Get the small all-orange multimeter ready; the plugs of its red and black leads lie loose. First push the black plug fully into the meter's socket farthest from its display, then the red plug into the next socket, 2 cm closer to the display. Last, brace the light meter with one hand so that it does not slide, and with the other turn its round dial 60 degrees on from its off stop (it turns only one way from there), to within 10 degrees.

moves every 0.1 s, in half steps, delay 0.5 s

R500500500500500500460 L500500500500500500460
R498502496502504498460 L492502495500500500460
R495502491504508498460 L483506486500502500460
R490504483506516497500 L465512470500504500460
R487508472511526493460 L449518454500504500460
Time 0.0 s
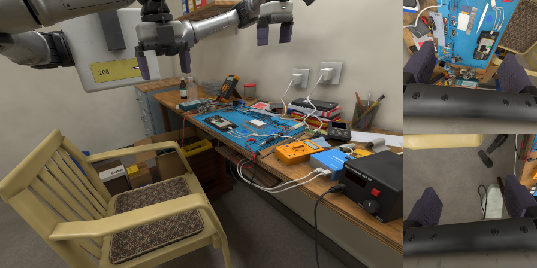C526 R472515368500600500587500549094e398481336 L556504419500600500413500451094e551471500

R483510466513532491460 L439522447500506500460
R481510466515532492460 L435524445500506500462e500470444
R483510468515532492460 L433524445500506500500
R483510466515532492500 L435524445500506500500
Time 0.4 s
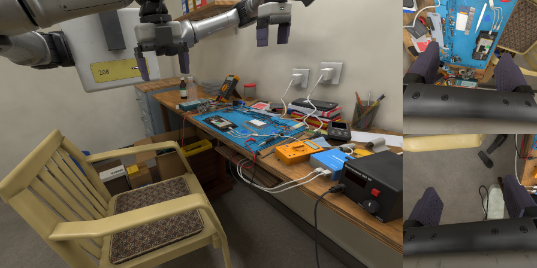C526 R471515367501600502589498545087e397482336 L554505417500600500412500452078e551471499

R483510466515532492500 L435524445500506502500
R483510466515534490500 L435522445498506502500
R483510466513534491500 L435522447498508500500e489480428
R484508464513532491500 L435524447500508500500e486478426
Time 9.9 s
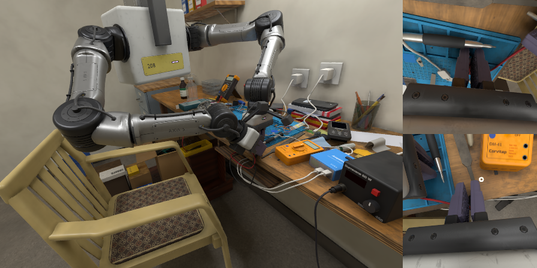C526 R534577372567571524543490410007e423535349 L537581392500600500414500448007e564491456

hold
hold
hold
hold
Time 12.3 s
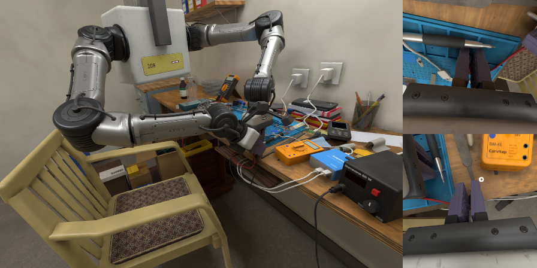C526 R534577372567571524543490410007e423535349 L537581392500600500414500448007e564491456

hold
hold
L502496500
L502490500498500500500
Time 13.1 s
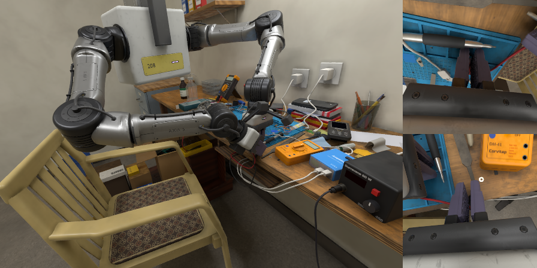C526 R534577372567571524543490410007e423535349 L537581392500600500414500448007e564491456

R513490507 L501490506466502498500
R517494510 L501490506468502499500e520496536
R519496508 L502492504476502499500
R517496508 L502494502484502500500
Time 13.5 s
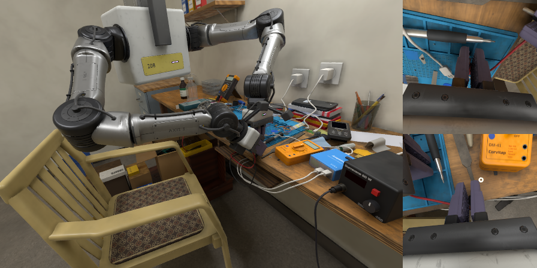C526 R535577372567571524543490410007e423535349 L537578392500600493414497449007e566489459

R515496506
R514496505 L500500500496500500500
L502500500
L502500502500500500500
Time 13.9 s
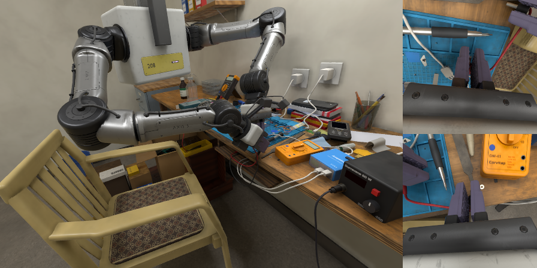C526 R538575374567571524543490410007e427534350 L538576394501594467413485453007e572487468

hold
hold
hold
hold
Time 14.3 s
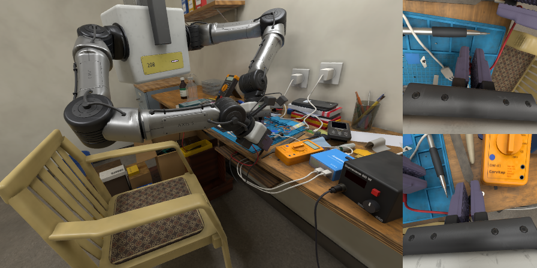C526 R540575375566571524543490410007e429534351 L537575394501592462413482454007e573488470

hold
hold
R502494496498498502500
R505484490495496506500
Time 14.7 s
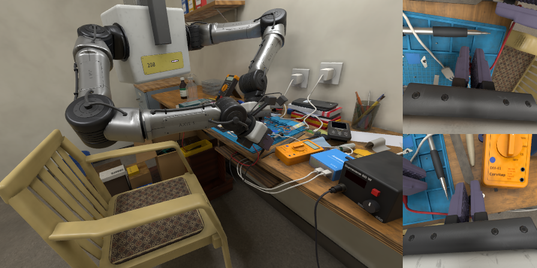C526 R540575375567571524543490410007e429534351 L538575394501592462413482454007e573488470

R508472483495492510500
R508464477493488513500
R511468475488486517500
R512476479486484519500 L500500498
R514486483486482523500 L500498498502496498500
R516492486485482525500 L501494494502488496500
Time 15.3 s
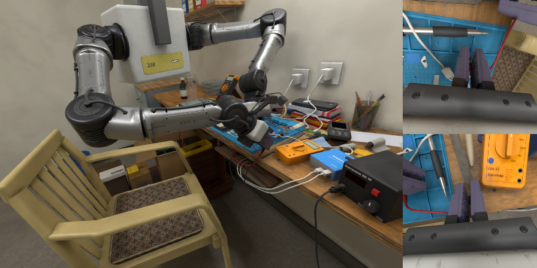C526 R541572374564573524545489411007e431531350 L538575394501593462413482454007e573488470

R516494486485482525500 L499490488505478494500
R514494485483480524500 L500488484507470493500
R512494485483480524500 L498486482509468491500
R514494485483482524500 L498486484509468489500
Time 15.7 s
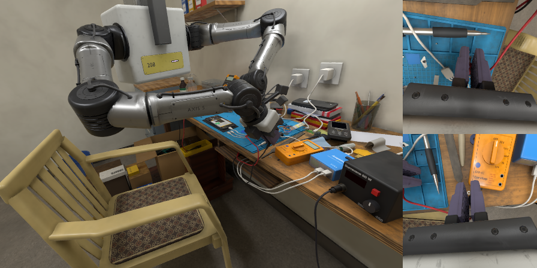C526 R543566369552582524556488418007e440523349 L538575394501593462413483454007e572488470

R516496486483480524500 L500486484509466489500e476488461
R516498486485480525500 L500486484507468491500e476488463
R517502488485482525500 L499488488505474492500e479490470
R517506490486482523500 L499492492505484494500
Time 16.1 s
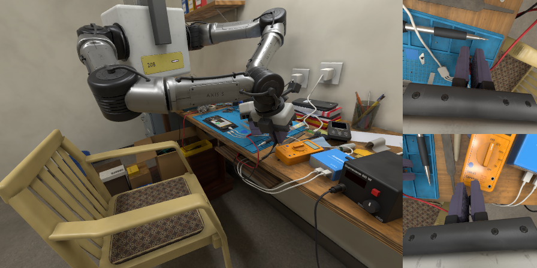C526 R546565366532593520569491428007e451516353 L538573391512594467422488439007e569487464

R513514493486484519500 L500498498502492498500
R509516495491490513500 L500500500
R504516496495494508500 L500500500500500500500
R502512498498498502500
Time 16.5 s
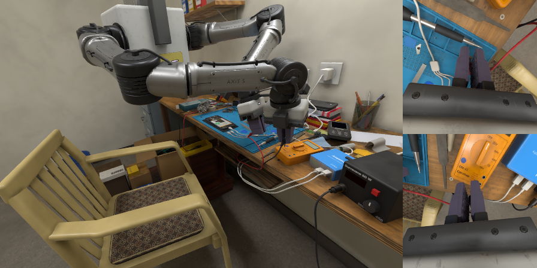C526 R549565363515598513579496438007e461512358 L538570388524594476436497423007e565486458

hold
hold
hold
R500500500
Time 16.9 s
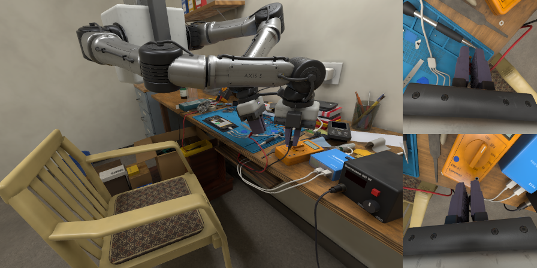C526 R552567361500600505585503447007e471509367 L537570387528594480442500418007e564485455

R500500500500502500500
R500504498498510504500
R500506498493520505500
R502506500491526507500
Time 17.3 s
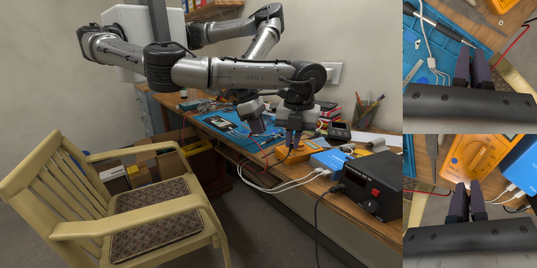C526 R552568361499600504586503448007e472510368 L537569387528594480442500418007e564485455

R502506502493524505500
R502506500496514504500
R500508498
hold
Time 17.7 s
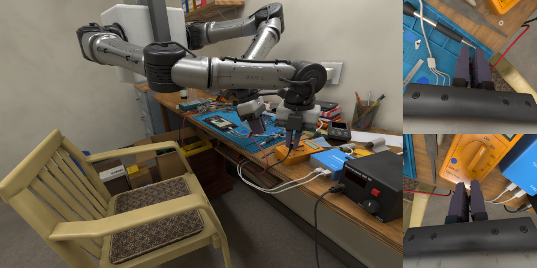C526 R552569361498600504584503446007e473510369 L537569387528594480442500418007e564485455

hold
hold
hold
R500502500
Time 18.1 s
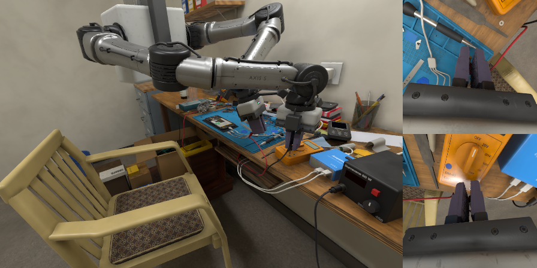C526 R552570361495600500574504433007e475510371 L538569387528594480442500418007e564485455

hold
R500504502
R500504502
R500506502
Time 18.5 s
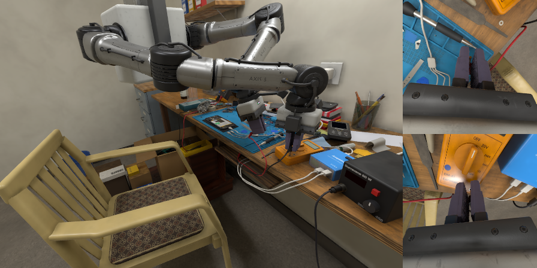C526 R553571361495600499574504433007e475511372 L537569387528594480442500418007e564485455

hold
R500502500
hold
hold
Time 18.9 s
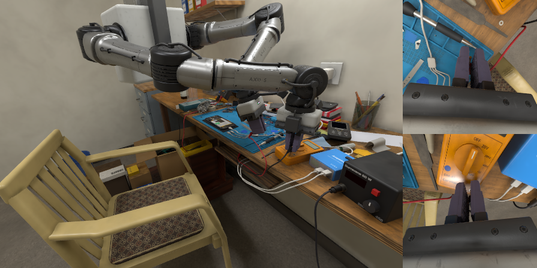C526 R552571361495600499574504433007e475511372 L537569387528594480442500418007e564485455

R500504500
R500506500
R500510500
R498514500
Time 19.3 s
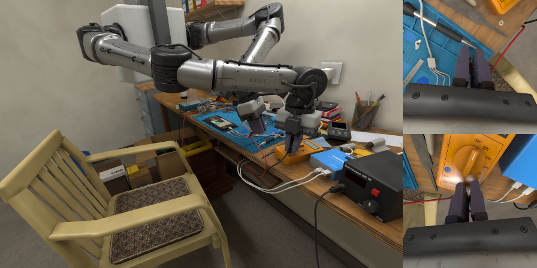C526 R552572361495600499574504433007e475511372 L537569387528594480442500418007e564485455

R498518500
R500518500
R498520500
R498518500
R498512500
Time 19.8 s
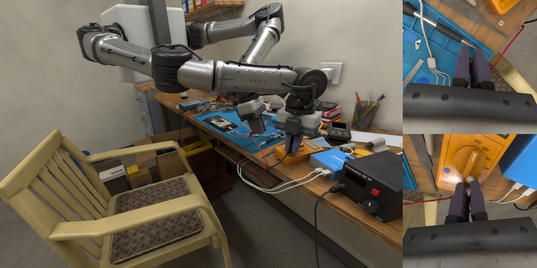C526 R553573361494600499574504433007e476511373 L537569387528594480442500418007e564485455

hold
hold
R498504500
R498498500
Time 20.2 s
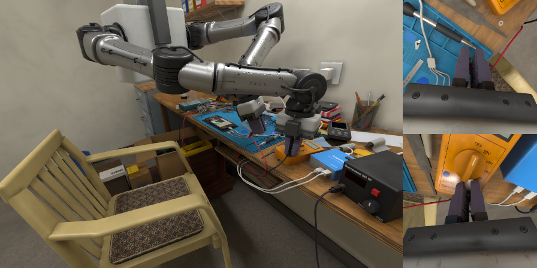C526 R552575361494600499574504433008e476513374 L538570387528594480442500418007e564485455

hold
hold
hold
hold
R502500500
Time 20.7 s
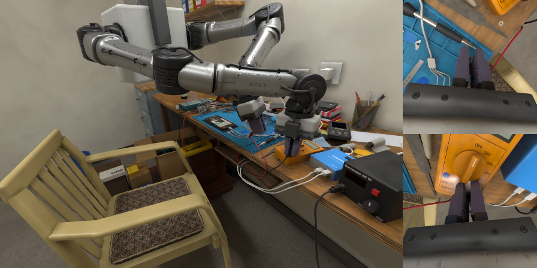C526 R552575361495600499574504433007e476513373 L538570387528594480442500418007e564485455

hold
hold
hold
hold
hold
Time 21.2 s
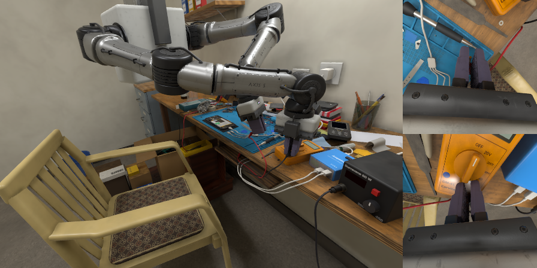C526 R552575361495600499574504433007e476513373 L537569387528594480442500418007e564485455

R500500500500500500510
R500500500500500500507
hold
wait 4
R500492500e501486494 L500500500502498504500
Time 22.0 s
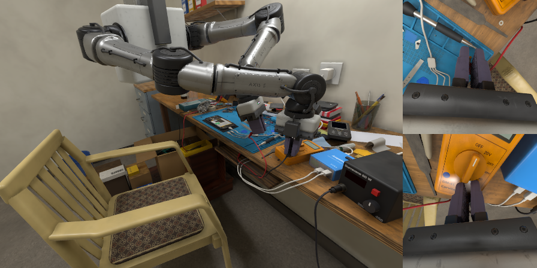C526 R552575361495600499574504433010e476513373 L537569387528594480442500418007e564485455

R500480500500500500512e499482490 L500500500501496508500
R493468489498498496500 L500500502502492516500
R482460480497492492500 L498502502505488525500
R464462464496486485500 L496502502507484529500
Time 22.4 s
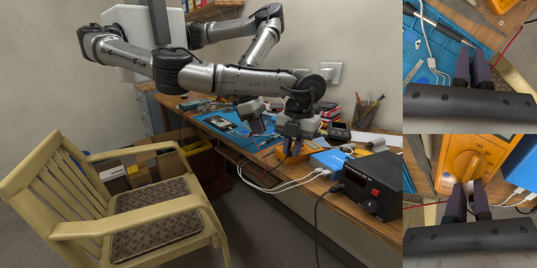C526 R552575361495600499574504433014e476513373 L537569387528594480442500418007e564485455

R449468452494480479500 L496502502507484531500
R440474443493476475500 L496500502507484533500
R439476445493476473500 L496500504509484533500
R448478460493476473500e400492441 L496500504509484531500
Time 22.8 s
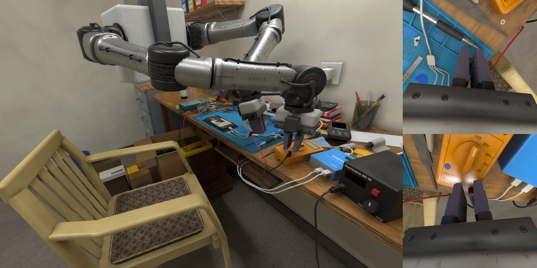C526 R551569359498600498576500435022e471509367 L537570387518597484447496415007e565487458

R458482479491476473500e414492455 L498500502507484531500
R468488497491474473500 L498500502507484531500
R476494514493476473500 L498500504507484533500e506524515
R482494520493476473500 L498498504507486533500
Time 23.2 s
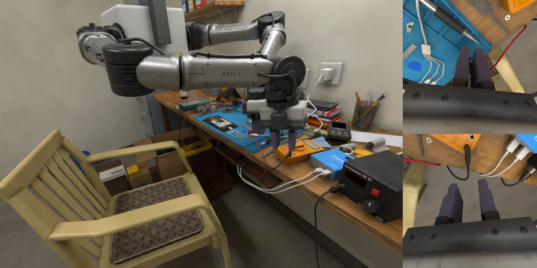C526 R539562348516598493584483448026e451507350 L537570388496599490460489409007e568492462

R482494522493476473500 L498498502507484531500
R482494522491474473500 L496498500507484531500
R480492522491474473500 L496498502507484531500
R481494528493478475500 L498498500509484531500
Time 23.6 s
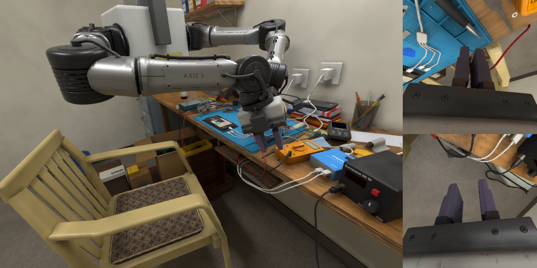C526 R532560346534594492586465464026e437506343 L536570388477597494472487405007e569496464

R484494537494480477500 L500496496509484531500
R491496549496484481500 L502496484507486531500
R497496562497490488500 L505498472505486531500
R500498574497492492500 L507498469505488525500
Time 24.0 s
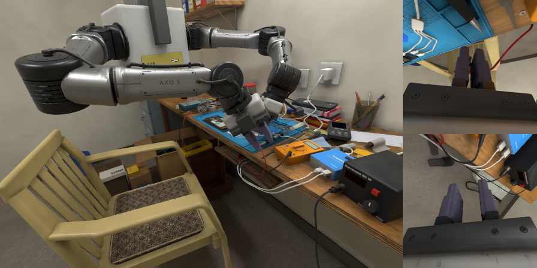C526 R528558351554584494582446483026e425509340 L535569388455589494487487402007e570502467

R502496579497494494500e515516506 L507500475504490519500
R505502571499494494500e519516508 L504500484
R512508556 L501500494500498504500
R516514536500498498500
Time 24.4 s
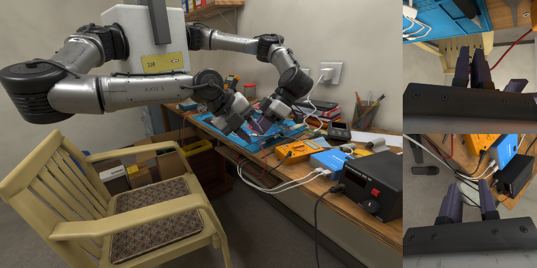C526 R525557362567574499574433496026e416514339 L535568385434575492502492400007e568511468

R516518516
R512514503
hold
hold
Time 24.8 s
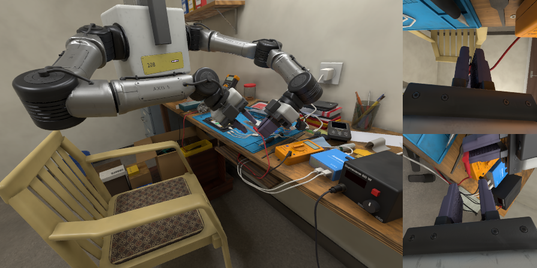C526 R526557375570571501571430500026e419517340 L536568382429569491507494400007e566514465

hold
R502500500500500500494
R508506501
R514512501498500500500
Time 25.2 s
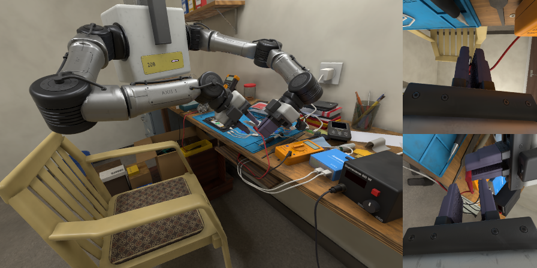C526 R529560378571571501571429501026e423520343 L536568382428569490507494400007e566514465

R518516502
R516514502
R510510499
hold
hold
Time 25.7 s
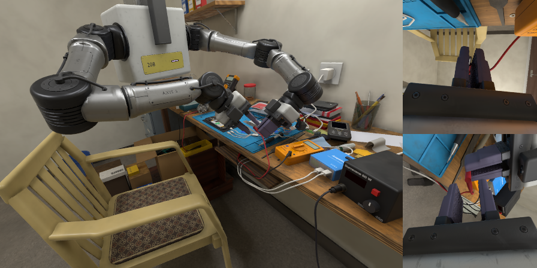C526 R529560378571571501571429501026e423521343 L536568382428569490507494400007e566514465

R500498500500500500480
hold
hold
hold
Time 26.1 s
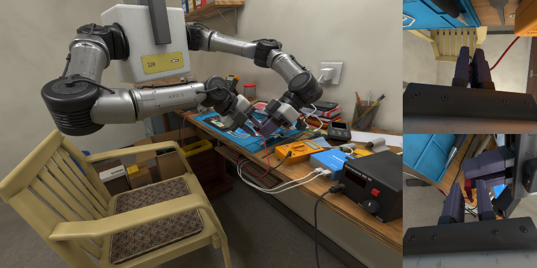C526 R533563379570571500571430501020e426522344 L537568382428569490507494400007e566514465

hold
hold
L500502500500500500519
hold
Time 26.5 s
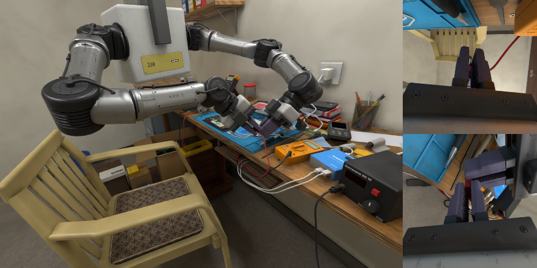C526 R533563379570571500571430501008e426522344 L537568382428569490507494400007e566514465

hold
hold
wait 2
L504496500500502498500
L510494501
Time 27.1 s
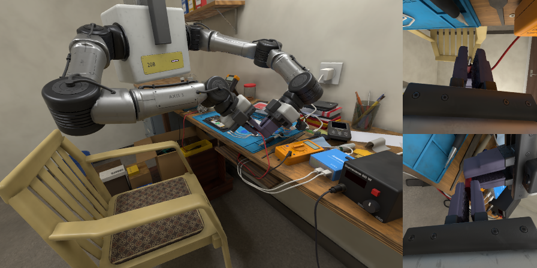C526 R533563379570571500571430501007e426522344 L537568382428569490507494400015e566514465

L518490500496506498500
L530484503492510495500
L544482507491516491500
L557484510489520489500
R500500498500502502500 L567486511485524488500e505478494
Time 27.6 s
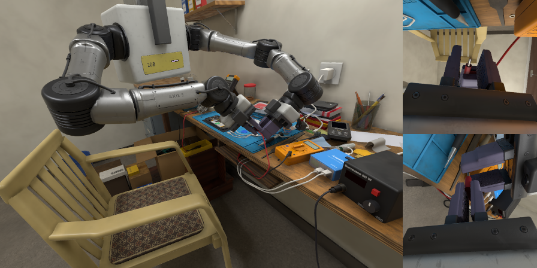C526 R533563379571571500571429501007e426522344 L537568382429569491507494400026e566514465

R501500494503506506500 L573488514483528488500
R505498486507512511500e514488499 L577486514483530486500
R508498479508520515500e522482500 L577488512483530486500
R509498473510526519500 L571488510481530486500
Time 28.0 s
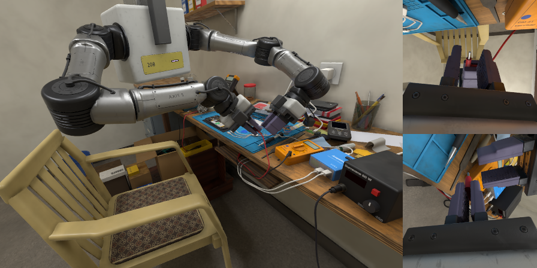C526 R533563379570571500571430501007e426522344 L543565383431572493499489401026e567512465

R509496473512526521500 L557492508481528486500
R509496475512526523500 L540496506484528484500
R507498475512526523500 L524502501484530484500
R509496473512528521500 L514502497481530486500
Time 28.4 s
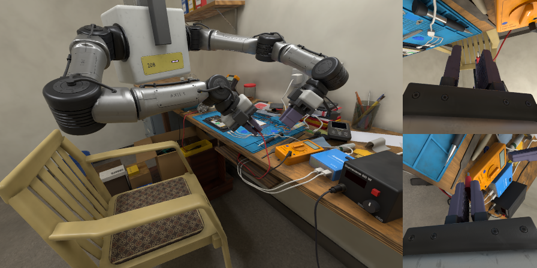C526 R533563377566575498575434494007e429520344 L560562386437578498475477406026e567507463

R507496473512528521500 L510502497481530486500
R511496475512526521500 L510502497483530486500
R514498477512526521500 L510502497483528486500
R518498478512526521500e546484517 L510502497481528486500
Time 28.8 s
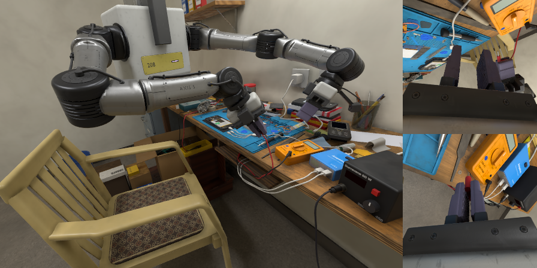C526 R535562371553585493581448474007e435517345 L571560387446584499453469417026e566505462

R524496480512526521500e550478519 L512504497482530484500
R530496483512526521500e556484526 L512504497482530484500
R532496483512528521500 L510502497481530486500
R532496485510528521500 L510500497483528486500e507492511
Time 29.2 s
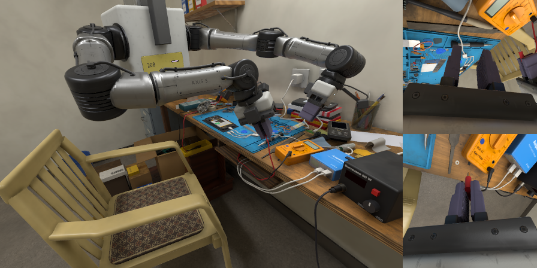C526 R537562365537593493581464453007e443515347 L574561387454589499433465434026e567504462

R532496485510526521500 L510502497483528486500e507490509
R530500485510524521500 L511502495481530486500
R528504487510522519500 L511502495481530486500
R521510492507518513500 L511500495481528486500
